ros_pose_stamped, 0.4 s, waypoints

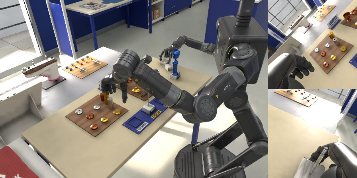R 367 -542 28, 16 30 -94, 88 -47 0, 51, tips 15 14 124, 23 78 125, 6 81 126, -10 40 63, -21 40 57. L 517 401 379, 1 0 -100, -71 71 -1, 69, tips 15 -5 124, 21 -89 126, 4 -89 125, -12 -89 122, -28 -91 108. Base. Camera 306 1117 926, 16 -80 -58, -99 -16 -6
right_pose: {position: {x: 0.3672, y: -0.5421, z: 0.0282}, orientation: {x: -0.846, y: -0.505, z: -0.148, w: 0.086}}
right_gripper: {position: 0.0510}
right_thumb: {thumb_x: 0.0148, thumb_y: 0.0137, thumb_z: 0.1243}
right_index: {index_x: 0.0231, index_y: 0.0783, index_z: 0.1253}
right_middle: {middle_x: 0.0062, middle_y: 0.0809, middle_z: 0.1258}
right_ring: {ring_x: -0.0100, ring_y: 0.0403, ring_z: 0.0627}
right_little: {little_x: -0.0209, little_y: 0.0397, little_z: 0.0565}
left_pose: {position: {x: 0.5165, y: 0.4012, z: 0.3791}, orientation: {x: -0.381, y: 0.924, z: -0.004, w: 0.003}}
left_gripper: {position: 0.0687}
left_thumb: {thumb_x: 0.0151, thumb_y: -0.0051, thumb_z: 0.1245}
left_index: {index_x: 0.0210, index_y: -0.0888, index_z: 0.1256}
left_middle: {middle_x: 0.0041, middle_y: -0.0887, middle_z: 0.1253}
left_ring: {ring_x: -0.0124, ring_y: -0.0891, ring_z: 0.1216}
left_little: {little_x: -0.0276, little_y: -0.0909, little_z: 0.1084}
base: {forward: 0.0000, left: 0.0000, turn_left: 0.000}

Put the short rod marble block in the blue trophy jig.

right_pose: {position: {x: 0.3854, y: -0.5290, z: 0.0982}, orientation: {x: -0.848, y: -0.501, z: -0.148, w: 0.086}}
right_gripper: {position: 0.0360}
right_thumb: {thumb_x: 0.0188, thumb_y: 0.0562, thumb_z: 0.1111}
right_index: {index_x: 0.0216, index_y: 0.0586, index_z: 0.1212}
right_middle: {middle_x: 0.0056, middle_y: 0.0571, middle_z: 0.1182}
right_ring: {ring_x: -0.0100, ring_y: 0.0403, ring_z: 0.0597}
right_little: {little_x: -0.0209, little_y: 0.0397, little_z: 0.0545}
left_pose: {position: {x: 0.5173, y: 0.4009, z: 0.3788}, orientation: {x: -0.381, y: 0.924, z: -0.004, w: 0.002}}
left_gripper: {position: 0.0691}
left_thumb: {thumb_x: 0.0152, thumb_y: -0.0037, thumb_z: 0.1249}
left_index: {index_x: 0.0210, index_y: -0.0886, index_z: 0.1256}
left_middle: {middle_x: 0.0041, middle_y: -0.0883, middle_z: 0.1253}
left_ring: {ring_x: -0.0125, ring_y: -0.0890, ring_z: 0.1216}
left_little: {little_x: -0.0278, little_y: -0.0910, little_z: 0.1085}
base: {forward: 0.0001, left: -0.0001, turn_left: 0.000}
